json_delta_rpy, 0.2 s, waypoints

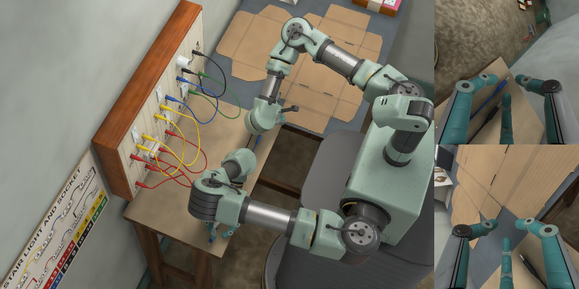R 412 -278 49, 0 -71 -70, -1 70 -71, 36, tips 0 -26 147, 22 13 146, -22 13 146. L 409 215 42, 0 72 -70, -1 70 72, 36, tips 0 26 146, 22 -13 147, -22 -13 146. Base. Camera 155 766 1660, 20 -45 -87, -91 -41 0

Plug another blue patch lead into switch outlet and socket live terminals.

{"right": {"position": {"x": 0.4, "y": 1.6, "z": -0.5}, "thumb": {"thumb_x": 0.0, "thumb_y": -0.1, "thumb_z": 0.0}}, "left": {"position": {"x": 0.3, "y": 1.7, "z": 0.8}, "thumb": {"thumb_x": 0.0, "thumb_y": 0.1, "thumb_z": 0.0}, "index": {"index_x": 0.1, "index_y": -0.1, "index_z": 0.0}, "middle": {"middle_x": -0.1, "middle_y": 0.0, "middle_z": -0.1}}}
